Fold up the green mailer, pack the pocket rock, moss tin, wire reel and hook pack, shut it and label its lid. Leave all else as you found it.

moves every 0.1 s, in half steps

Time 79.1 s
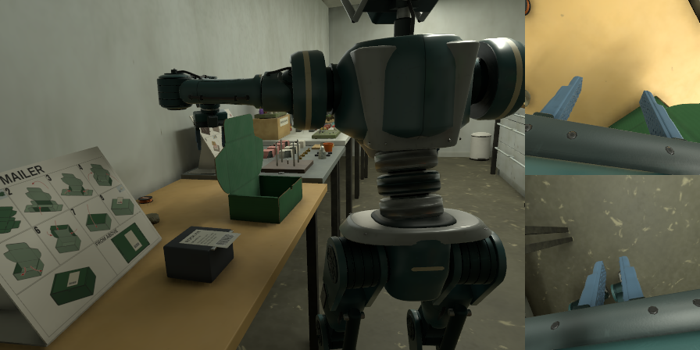C514 R641570556505598520597500476020e697491507 L451552568493598519594500533078e444501483

hold
hold
hold
hold
L469516499506496502500
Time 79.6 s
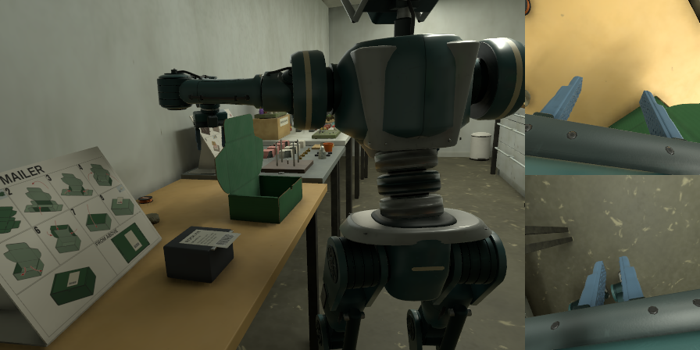C514 R640570556505598520597500476020e697491507 L450552568493598520594500533078e444501483

L435532495509490505500
L407546493513486506500
L393550494516484509500
L385556494518482510500
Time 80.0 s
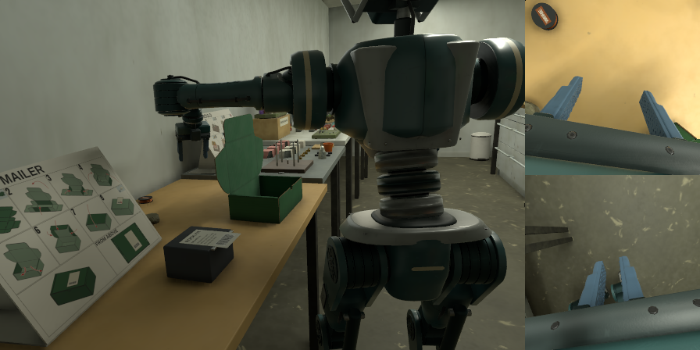C514 R640570556505598520597500476020e697491507 L430562567485595528590502543078e443505477

L383556493518482510500
L386554493518484510500
L383556493518482510500
L386554496518482510500
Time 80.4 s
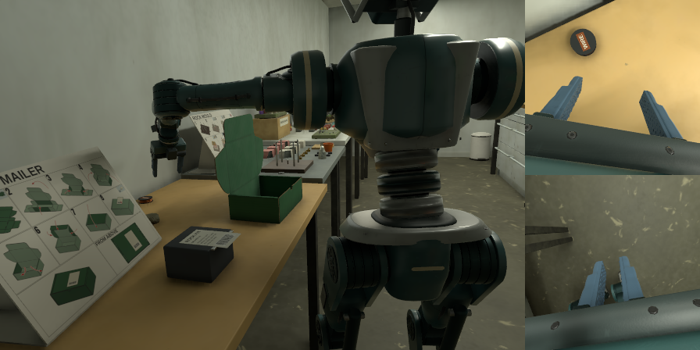C514 R640569556505598520597500476020e697491507 L406573565474589537584501555078e443507475

L391552497516484509500
L409542494515486508500
L429532496513490506500
L462516501507494504500
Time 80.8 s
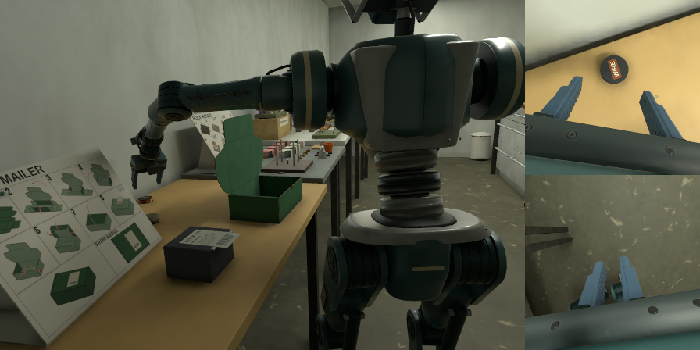C514 R640569556505598520597500476020e697491507 L388581564467584543579500562078e444507481

hold
hold
hold
L492520512
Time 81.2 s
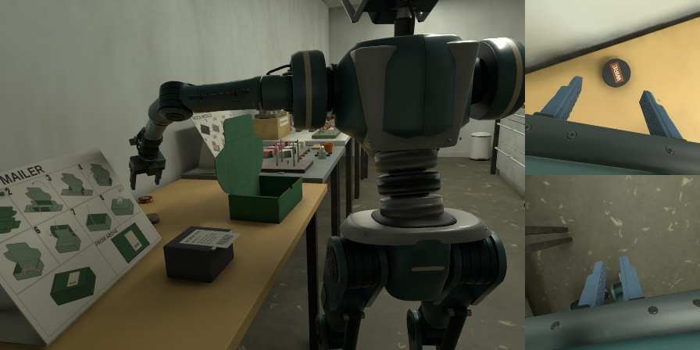C514 R640569556505598520597500476020e697491507 L388582565466584543578500562078e444508482

L485540526
L482554538
L481554539
L483548531
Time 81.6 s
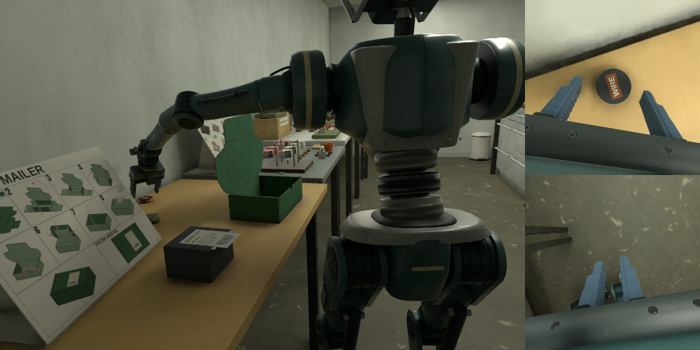C514 R640569556505598520597500476020e697491507 L384593572466584543578500562078e449514497

L490540520500500500469
L494524510
L497514503
hold
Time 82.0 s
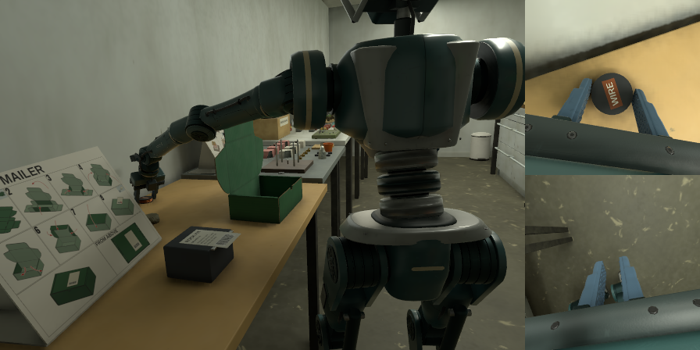C514 R640570556505598520597500476020e697491507 L383598574466584543578500562051e456524506

hold
hold
L507476498499500499500
L517454493497502497500
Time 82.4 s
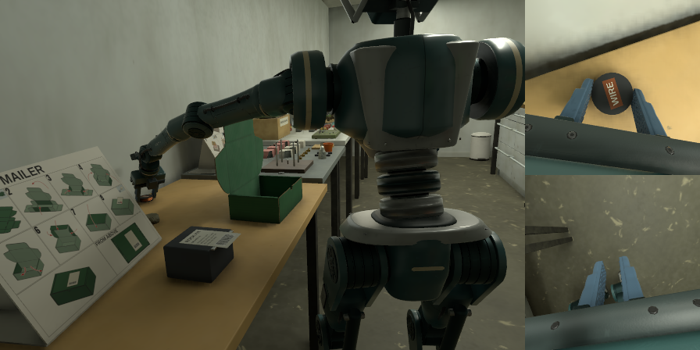C514 R640570556505598520597500476020e697491507 L384595574467585542578500562051e454522504

L523442486497502497500
L554446487488506492500
L590442489478510486500
L614436489472514480500
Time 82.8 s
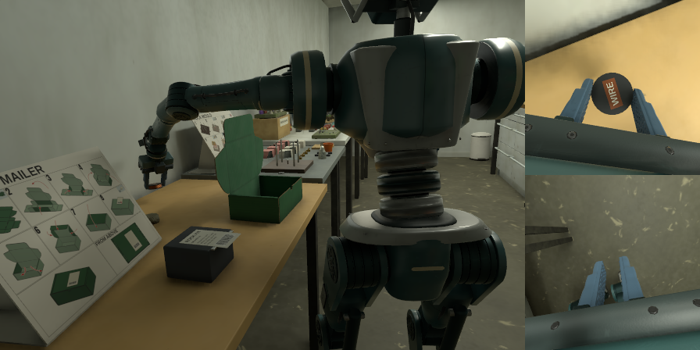C514 R640570556505598520597500476020e697491507 L398582571475591534582501558051e447508492

L620432489470514479500
L604442491473514482500
L585454492476512484500
L553472494485506490500
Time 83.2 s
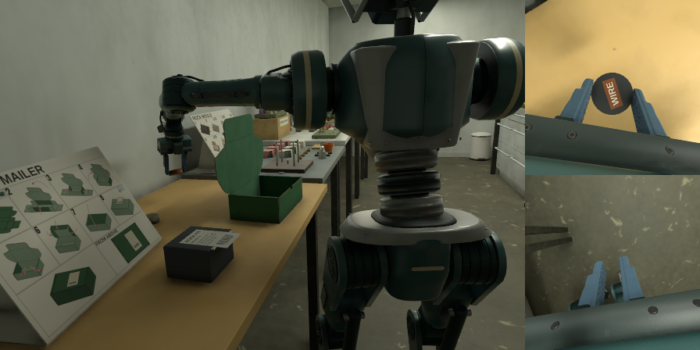C514 R640570556505598520597500476020e697491507 L417571569488597519586500550051e445504488

L525488498
L506498500499502499500
hold
hold
hold
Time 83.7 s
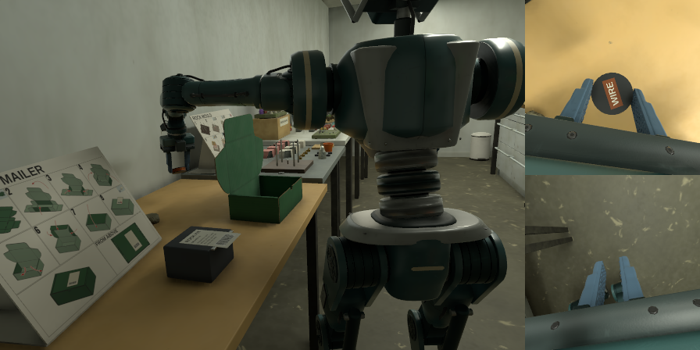C514 R640570556505598520597500476020e697491507 L419571569489598518587500550051e446504488

B499497505
B496490515
B492482528
B489475538
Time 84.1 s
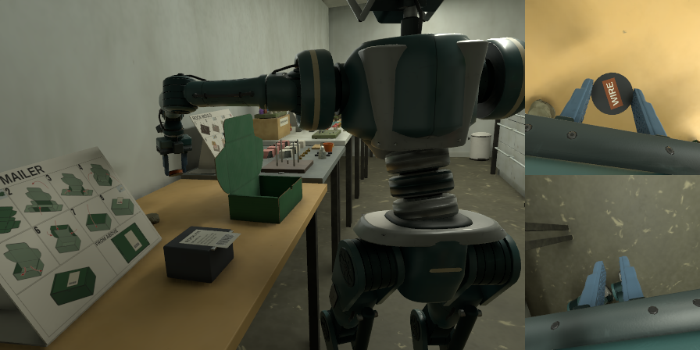C514 R640570557504598520598500481020e699491510 L418571558489598517584500554051e448504481

B487470545
B486468549
B486469548
B488473542
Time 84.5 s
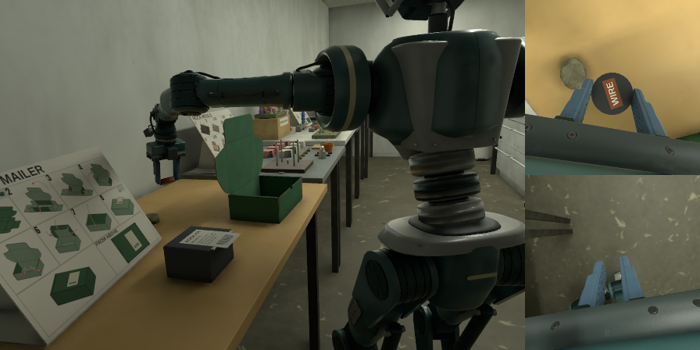C514 R638569559501598521600500495020e703491520 L418571529486598516576500565051e458504457

B491480531
B495488519
hold
hold
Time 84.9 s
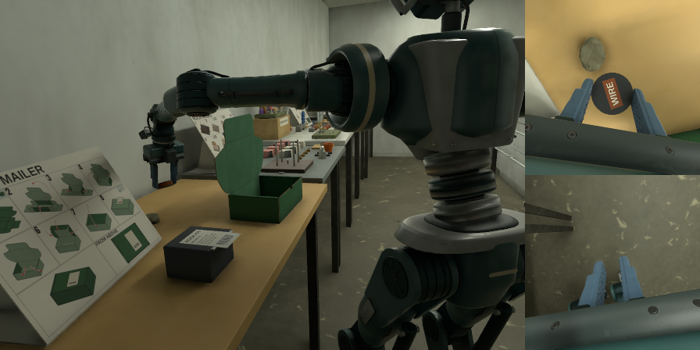C514 R637570559500598521600500500020e704491525 L419571519485598515572500569051e464504446

hold
hold
hold
hold
hold
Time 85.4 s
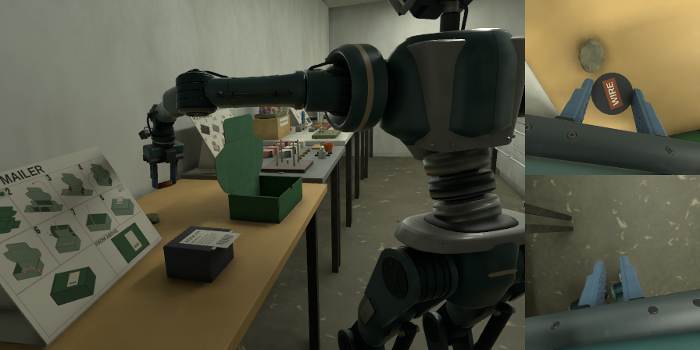C514 R637570560500598521600500499020e704491525 L419571519485598515573500569051e464504447

L521470500500498500500
L544438502500494500500
L562410502500490500500
L572400503500490500500
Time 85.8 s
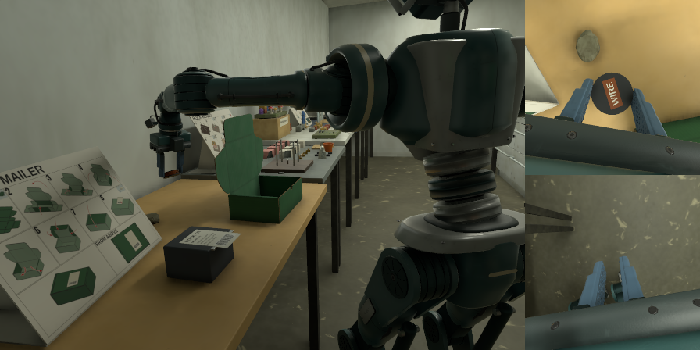C514 R637569559500598521600500499020e704491525 L426560519485598515570500572051e464503442

L577394504500490500500
L575392503499490499500
L575394503499488499500
L578392502500488500500
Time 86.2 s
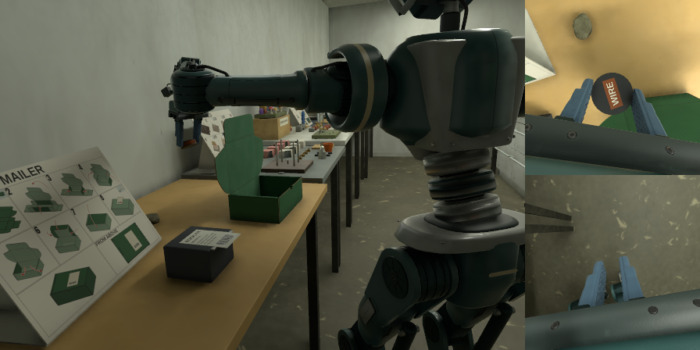C514 R637570560500598521600500499020e704491525 L442537520484598514564500577051e464501440

L578394502500490500500
L582396504499490499500e503462530
L596418510499488499500e505456537
L611444516500488500500
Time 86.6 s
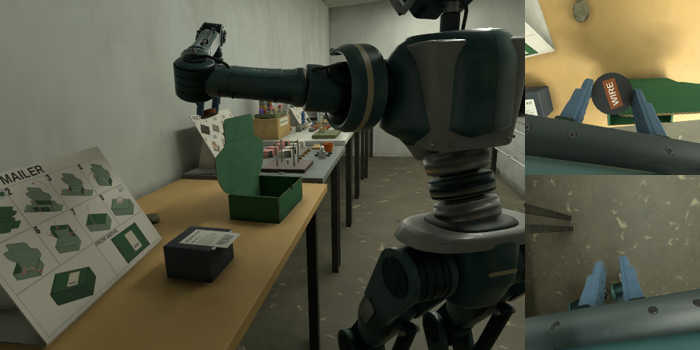C514 R637569560500598521600500499020e704491525 L460517521483598512558500582051e465494446

L620484521500490500500
L619518525499490499500
L607556528499488499500
L587586529500488497500
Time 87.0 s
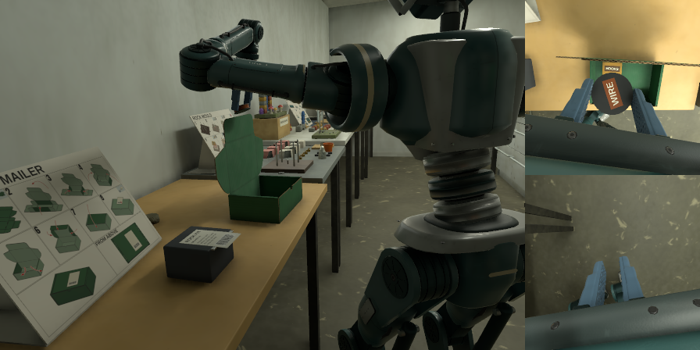C514 R637570560500598521600500499020e704491525 L484519526481598510551501586051e466490455

L565610529500490497500e503506532
L549618530500490497500
L541622529501490499500
L540624527501490499500
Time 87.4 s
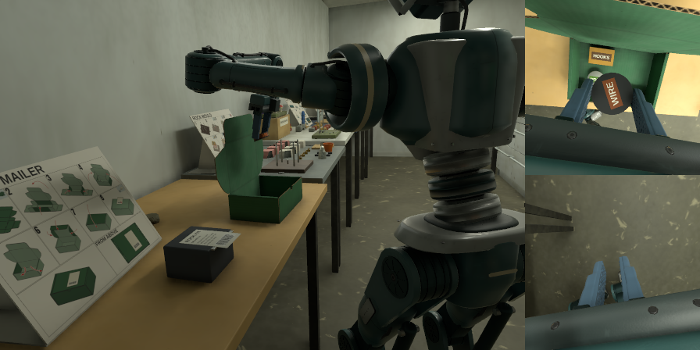C514 R637569560500598521600500499020e704491525 L496543532481598509544500590051e467492463

L540624527501490499500
L537620528501490499500e515526556
L530622521500492500500e518530556
L519620514500494500500e516534546
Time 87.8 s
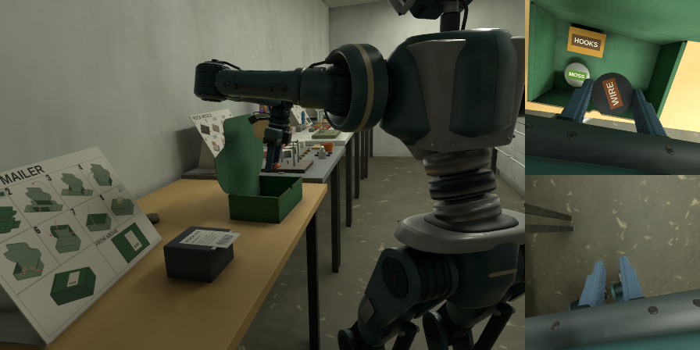C514 R637570560500598521600500499020e704490525 L503568537480598507537500593051e470498474

L510616506e510538531
L503604503e509538524
L500580500e507530517
L500558500
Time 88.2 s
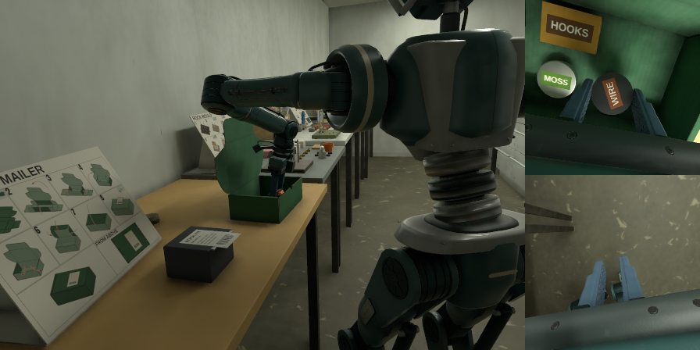C514 R637569560500598521600500499020e704491525 L505590538481598507536500593051e472506481

L500540500
L499532499
L499522499
L500512500500500500511
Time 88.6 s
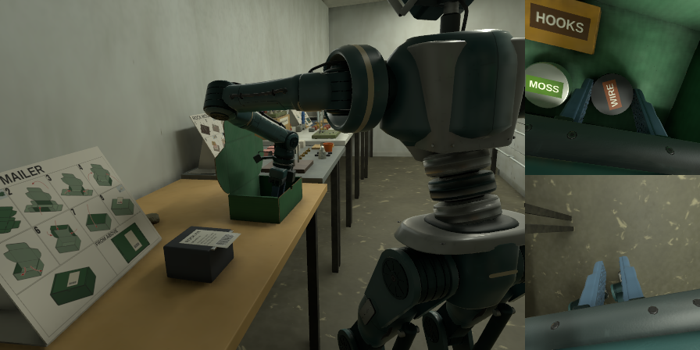C514 R637569559500598521600500499020e704491525 L505597538480598507536500593051e473509482

L499506501
hold
L500500500
hold
hold
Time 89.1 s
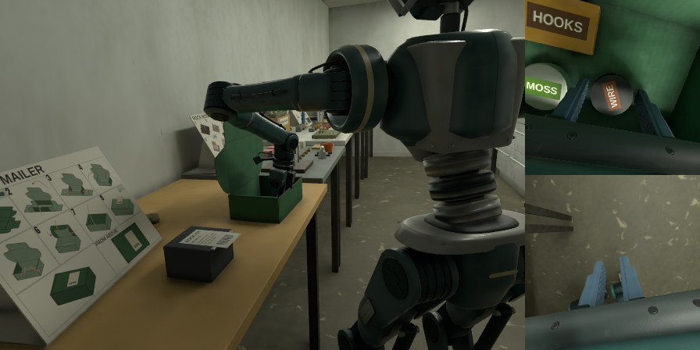C514 R637570560500598521600500499020e704491525 L505598538480598507536500593062e473509482

L500460500
L500418500
L497384497e484450467
L492376491500502500533e485448463
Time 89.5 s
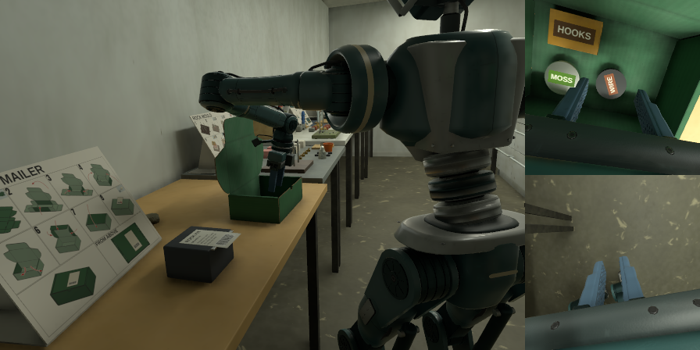C514 R637570560500598521600500499020e704491525 L504580538481598508536500593062e471503478

L476372476500504500500e479452442
L462380461499504501500
L455382452499506501500
L453384450499506499500
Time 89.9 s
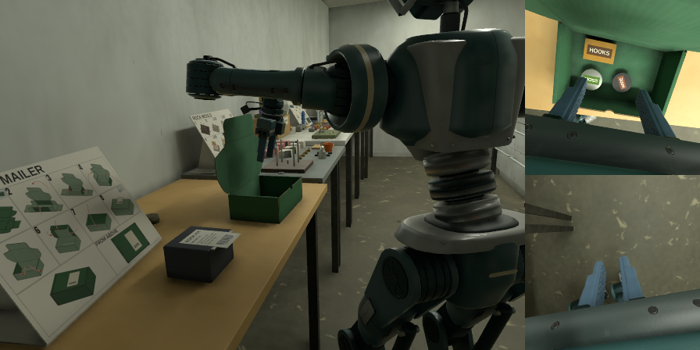C514 R637570559500598521600500499020e704491525 L497554529481598509540499592071e467496464

L452384449499506499500
L449384449499506501500
L442386457499506501500
L431390466499506501500
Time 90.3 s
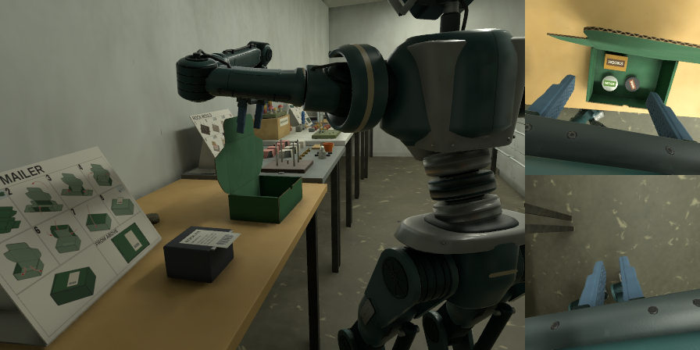C514 R637570559500598521600500499020e704491525 L485529519481598510544499590095e465495449

L411406486497506500500
L392428501497506500500e501490490
L383478508500506500500e499502486
L380526506501506501500e499512477
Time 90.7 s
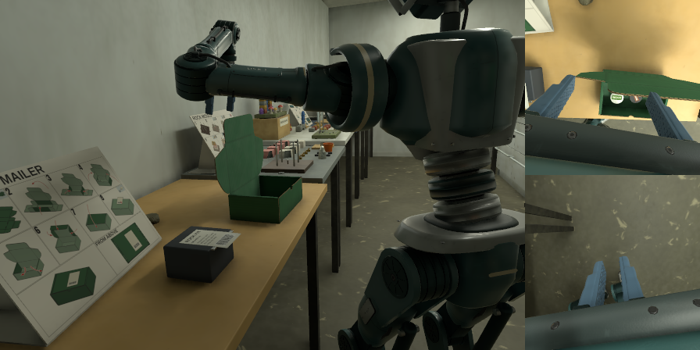C514 R637570560500598521600500499020e704490525 L463519519483598510548499588095e464495446

L391574500499506501500e497528473
L408598496499506501500
L415612494499506501500
L416614492501506501500
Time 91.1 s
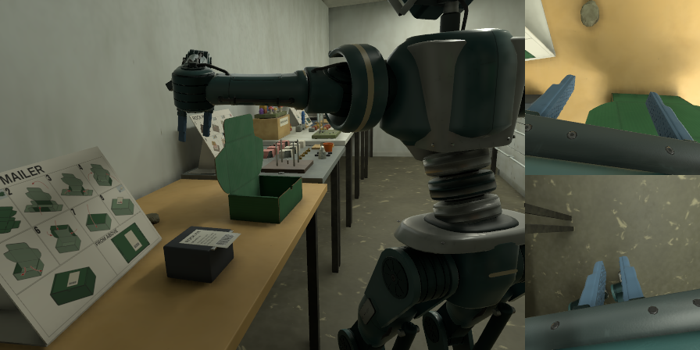C514 R637569560500598521600500499020e704491525 L444539518483598510552500585095e464501440

L416614492501506501500
L416614492501506501500
L414616491501506501500
L416614490500506500500
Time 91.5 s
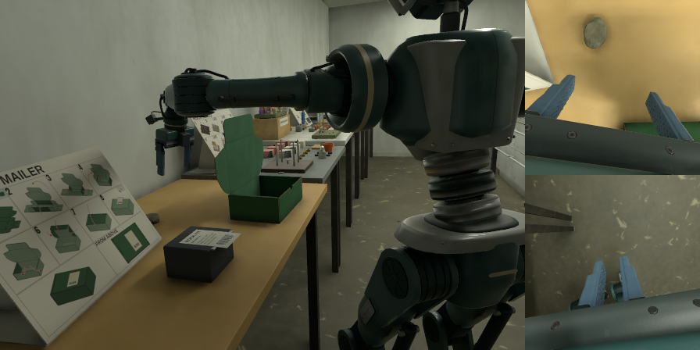C514 R637569560500598521600500499020e704491525 L426562516484598512556499583095e464504440

L416614490499506501500
L419608492500506503500e500506554
L429592493500506503500e501510557
L446568495e505514552
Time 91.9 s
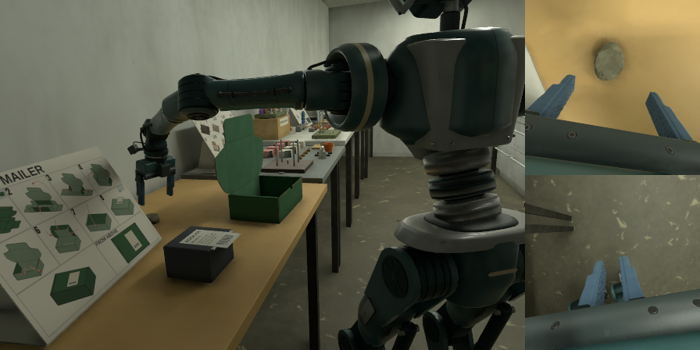C514 R637570559500598521600500499020e704490525 L411582515484598512559500581095e464505450

L469540496
hold
L499504499
hold
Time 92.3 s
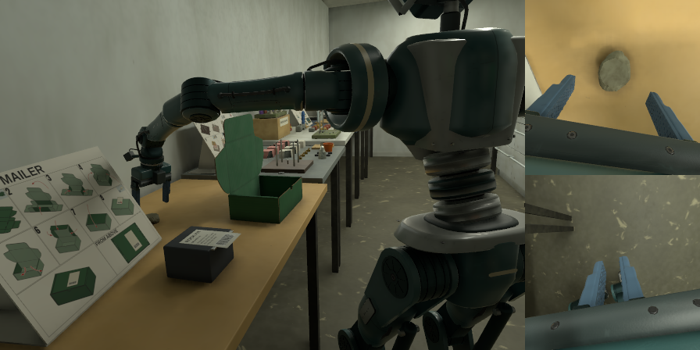C514 R637569559500598521600500499020e704490525 L408586514483598512559500581095e464507454

L499506501500500500481
L491526508
L482548514
L482558514
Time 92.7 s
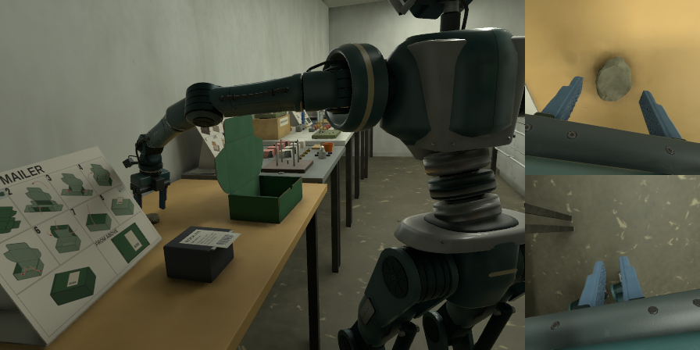C514 R637570560500598521600500499020e704490525 L406592516483598512559500580076e465510460

L485552511500500500461
L492532506
L496514502
L500504500
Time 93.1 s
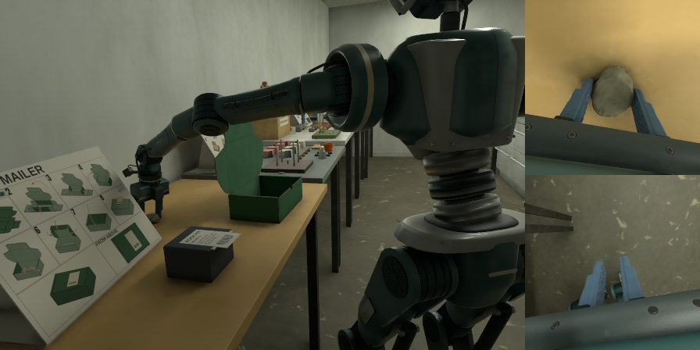C514 R637570560500598521600500499020e704490525 L405598517484598512559500580051e468516467

hold
hold
L506466500500502500500
L517428502500504500500
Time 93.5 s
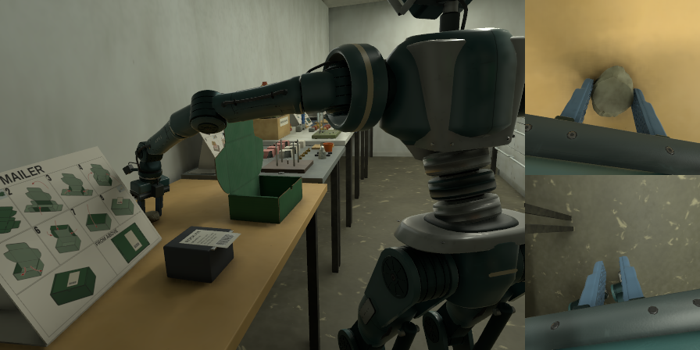C514 R637570560500598521600500499020e704491525 L405594517483598512560500580051e467514465

L539402513500506500500
Re500502500 L562396526500510500500e489446443
L571394534500514500500e494458452
L574396534500514500500e496472465
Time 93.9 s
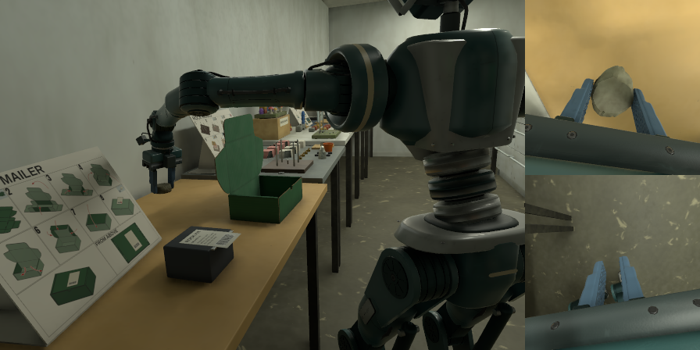C514 R637570560500598521600500499020e704491525 L418572523484598514566500575051e464503453

L576394535500516500500e499476477
L574394534499516499500
L574394537499514499500
L574396537499514499500
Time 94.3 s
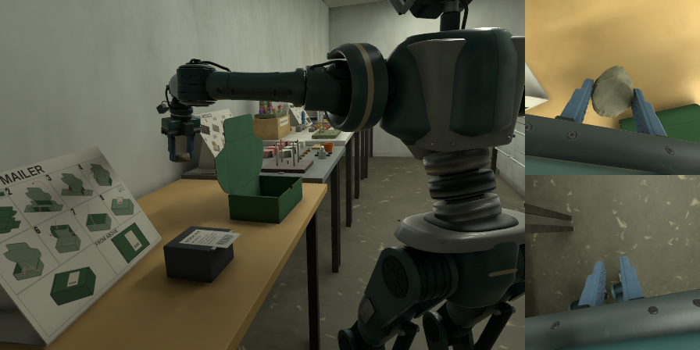C514 R637570560500598521600500499020e704491525 L434550530486598515574500568051e464499449

L573396535500514500500
L573396535500514500500
L573394535500514500500e510456531
L574398534499514499500
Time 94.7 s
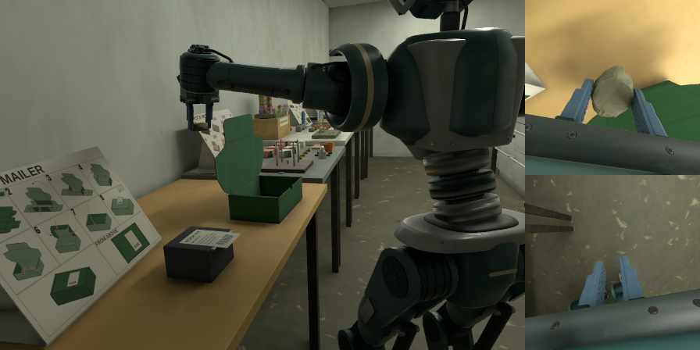C514 R637570560500598521600500499020e704491525 L449528537487598517580500560051e465492454

L583406533500514500500
L594418533500516500500
L607452528500516500500
L622482522501516499500
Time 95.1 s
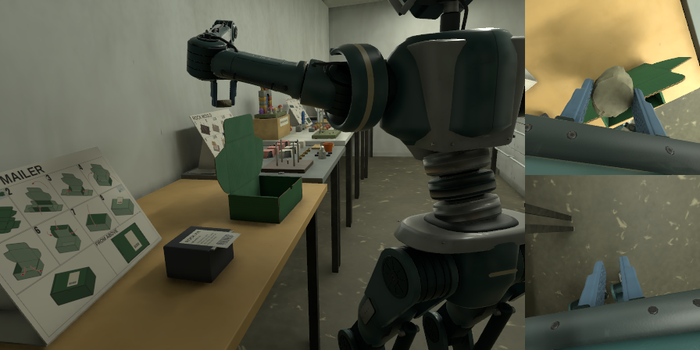C514 R637569560500598521600500499020e704491525 L470514543489598518587501550051e469484462

L626512518499516499500e512484526
L624528519499516499500e513484530
L613554526501514499500e514494536
L598580531501514499500e512506540
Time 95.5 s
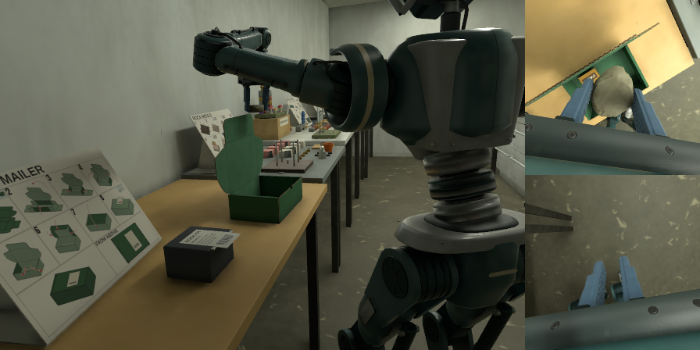C514 R637570559500598521600500499020e704491525 L495522548491598519591501540051e471482468

L583596533500516497500
L574602534499516499500
L571606534500514500500
L573608535501514499500
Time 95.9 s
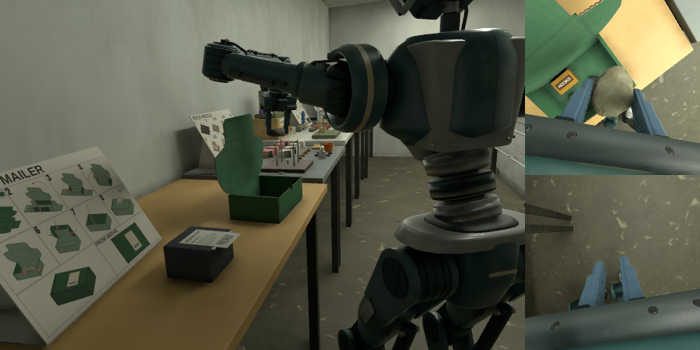C514 R637569560500598521600500499020e704491525 L511544555493598519595501530051e475486479

L570604535501514499500e528524559
L566600534501514499500
L556584528500512500500
L542562522500508500500
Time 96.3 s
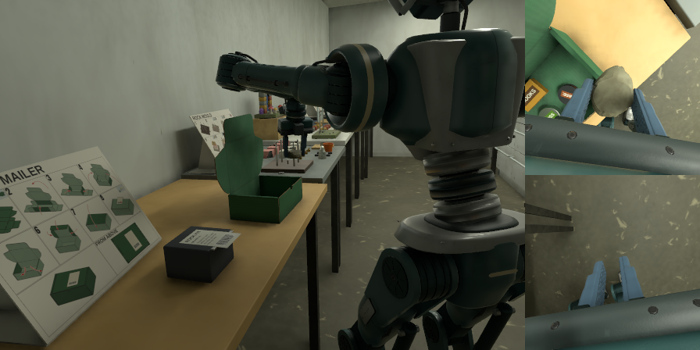C514 R637570560500598521600500499020e704491525 L525563562495598520598500521051e481492492

L522532511
L507512504503502500500
hold
hold
